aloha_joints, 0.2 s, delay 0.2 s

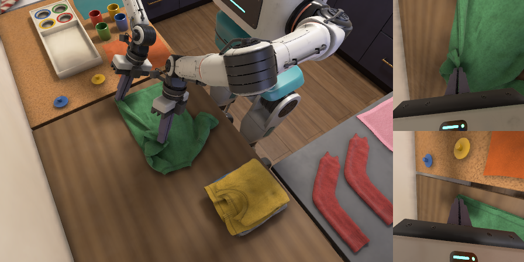R joints 99 32 -126 114 45 -59 12, 525 -146 36, 56 0 -83, -83 0 -56, 3. L joints 109 13 -129 111 -111 65 39, 475 104 49, 42 18 -89, -80 -39 -45, 4. Torso joints 353. Base. Camera 602 531 808, -27 -44 -86, -85 53 -1
[1.895, 0.223, -2.256, 1.935, -1.931, 1.139, 0.685, 0.03, 1.730, 0.565, -2.199, 1.983, 0.780, -1.033, 0.204, 0.02, 0.353, 0.000, 0.000, 0.000]

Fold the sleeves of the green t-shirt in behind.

[1.854, 0.173, -2.271, 1.948, -2.000, 1.199, 0.853, 0.01, 1.695, 0.570, -2.206, 2.014, 0.662, -1.069, 0.279, 0.01, 0.354, 0.000, 0.000, 0.000]
